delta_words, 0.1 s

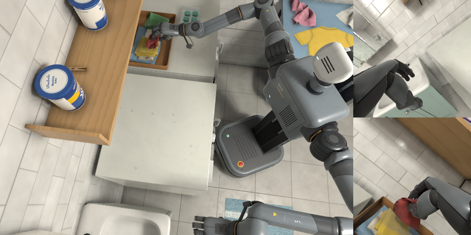R -108 1083 835, -66 75 6, -75 -66 5, 7, tips 17 40 121, 25 63 125, 6 65 125, -14 59 121. L 115 1028 -70, -19 98 0, 98 19 -5, 60, tips 16 -8 124, 27 -85 125, 6 -85 125, -16 -85 121. Base. Camera 2095, 0 94 33, 100 0 0

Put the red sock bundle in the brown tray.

R left 1 down 5 away 37 cw 1 close 7t504523489i498482493m500489496r500497500 L right 0 open 1t500500500i500500500m500500500r500500500 B500500500
